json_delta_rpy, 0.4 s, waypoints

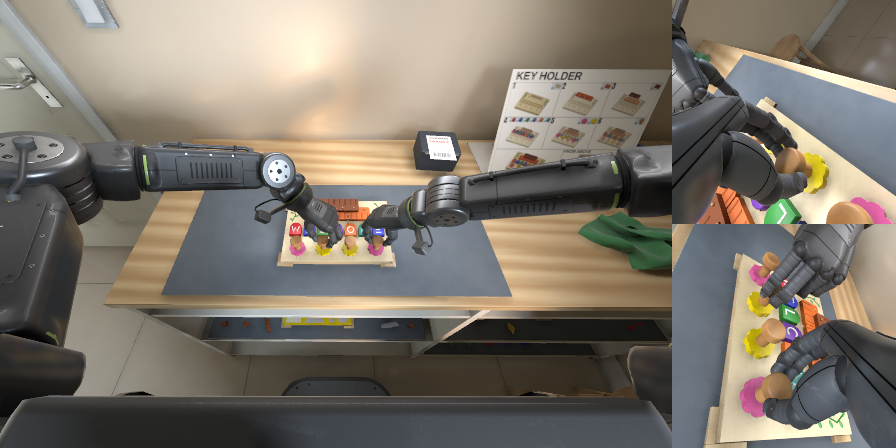R 443 -98 68, -1 -1 -100, 48 88 -1, 21, tips 11 23 104, 20 56 105, 6 57 105, -8 33 49, -18 35 43. L 444 32 68, 0 1 -100, 31 95 1, 21, tips 14 -23 104, 20 -56 105, 6 -57 105, -8 -34 49, -18 -35 44. Base. Head 0 54. Camera 128 0 569, 59 0 -81, 0 -100 0

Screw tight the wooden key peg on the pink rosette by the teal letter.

{"right": {"position": {"x": 0.9, "y": -0.6, "z": 0.3}, "rotation": {"roll": 0.5, "pitch": -0.5, "yaw": -40.5}, "grip": 0.07, "thumb": {"thumb_x": 3.5, "thumb_y": 12.7, "thumb_z": -3.2}, "index": {"index_x": -1.4, "index_y": -8.7, "index_z": -2.5}, "middle": {"middle_x": -0.3, "middle_y": -5.8, "middle_z": -1.9}, "ring": {"ring_x": 0.0, "ring_y": 1.0, "ring_z": -0.9}, "little": {"little_x": 0.2, "little_y": -0.1, "little_z": 0.2}}, "left": {"position": {"x": -0.1, "y": -0.9, "z": 0.9}, "rotation": {"roll": -0.3, "pitch": -0.2, "yaw": -40.7}, "grip": 0.08, "thumb": {"thumb_x": -0.8, "thumb_y": -11.7, "thumb_z": -3.1}, "index": {"index_x": -1.1, "index_y": 7.6, "index_z": -2.2}, "middle": {"middle_x": -0.1, "middle_y": 7.2, "middle_z": -2.5}, "ring": {"ring_x": -1.0, "ring_y": -1.7, "ring_z": -1.5}, "little": {"little_x": 0.1, "little_y": -0.4, "little_z": -0.4}}}
